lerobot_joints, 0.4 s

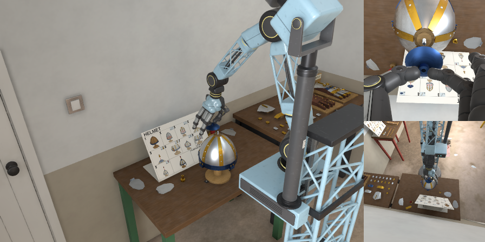R joints -22 10 -18 128 5 32 -89, 574 43 336, 17 0 -99, 1 100 0, 12, tips 0 -20 158, 30 95 176, 0 16 160, -30 95 176. Torso joints 539. Base. Camera -583 1009 1200, 73 -48 -49, -58 -81 -6
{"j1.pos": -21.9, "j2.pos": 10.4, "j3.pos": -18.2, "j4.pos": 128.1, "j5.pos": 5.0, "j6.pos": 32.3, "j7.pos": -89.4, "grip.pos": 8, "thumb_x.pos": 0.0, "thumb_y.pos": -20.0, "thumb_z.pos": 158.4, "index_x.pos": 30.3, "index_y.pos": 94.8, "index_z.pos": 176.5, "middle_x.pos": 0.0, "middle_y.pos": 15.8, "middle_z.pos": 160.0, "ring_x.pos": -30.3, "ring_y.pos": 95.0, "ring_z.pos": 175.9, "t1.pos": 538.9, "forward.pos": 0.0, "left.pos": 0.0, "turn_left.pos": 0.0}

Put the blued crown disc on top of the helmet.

{"j1.pos": -22.4, "j2.pos": 9.4, "j3.pos": -18.5, "j4.pos": 129.3, "j5.pos": 4.1, "j6.pos": 32.1, "j7.pos": -88.5, "grip.pos": 0, "thumb_x.pos": 0.0, "thumb_y.pos": -13.2, "thumb_z.pos": 154.2, "index_x.pos": 30.3, "index_y.pos": 94.4, "index_z.pos": 176.7, "middle_x.pos": 0.0, "middle_y.pos": 5.0, "middle_z.pos": 154.2, "ring_x.pos": -30.3, "ring_y.pos": 95.2, "ring_z.pos": 175.8, "t1.pos": 539.0, "forward.pos": 0.0, "left.pos": 0.0, "turn_left.pos": 0.0}
